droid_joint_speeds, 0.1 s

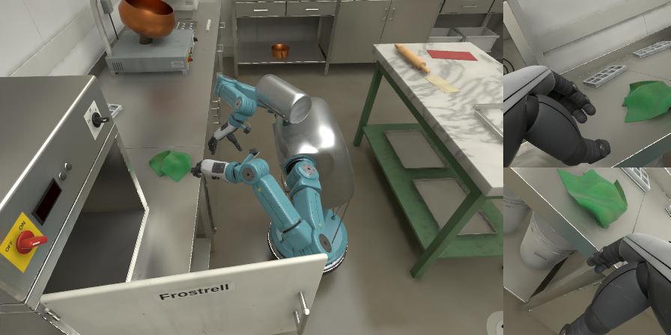R joints 131 7 -72 116 -95 111 -75, 440 23 923, -10 0 -99, 99 0 -10, 96, tips 15 -12 123, 21 106 124, 4 106 125. L joints 134 90 -67 133 96 -61 51, 494 268 1026, 33 -45 -83, -92 6 -40, 36, tips 15 -22 125, 21 -72 125, 4 -72 125. Torso joints 71. Camera 365 986 1749, -2 -72 -70, -100 4 -1

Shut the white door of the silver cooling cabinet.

[-0.01, 0.00, 0.00, 0.00, 0.00, 0.00, 0.00, 0.00, 0.000, 0.000, 0.000, 0.000, 0.000, 0.000, 0.000, 0.000, 0.000, 0.25, 1.01, -0.20, 0.06, 0.59, 0.19, -0.40, 0.63, 0.000, 0.000, 0.000, 0.000, 0.000, 0.000, 0.000, 0.000, 0.000, 0.001]
